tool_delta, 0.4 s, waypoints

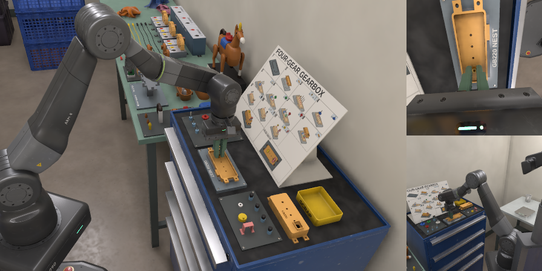R 95 733 837, 2 100 -5, -95 0 -30, 9. Base. Camera 771, 4 62 78, 100 -6 0

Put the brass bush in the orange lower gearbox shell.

R497500502500500500491 B500500500
